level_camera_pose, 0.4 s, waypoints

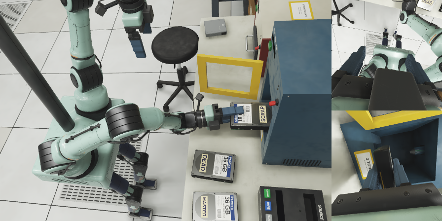R 126 862 554, 100 0 6, 0 -100 0, 30. L -158 560 645, 0 100 0, -13 0 -99, 94. Camera 981, -13 82 56, 99 16 0
R531715388600500506500400500030 L460640411500600500487500401094

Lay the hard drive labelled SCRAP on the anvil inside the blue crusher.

R546719386600500507500400500020
